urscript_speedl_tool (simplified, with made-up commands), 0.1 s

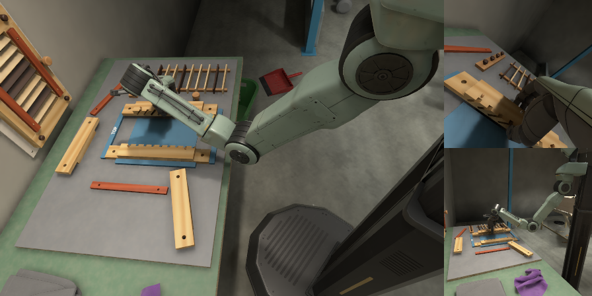R -274 681 695, 2 100 2, 12 -2 99, 44, tips 20 24 148, 31 87 150, 8 87 150, -14 52 67. Base. Camera 746, -8 81 58, 100 10 0

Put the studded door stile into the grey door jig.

speedl(in_tool([0.000, 0.000, 0.000, 0.00, 0.00, 0.00]), a=5)
rq_move(190)
set_thumb([0.009, 0.004, -0.001])
set_index([0.000, 0.000, 0.000])
set_middle([0.000, 0.000, 0.000])
set_ring([0.000, 0.000, 0.000])
set_base([0.000, 0.000, 0.00])
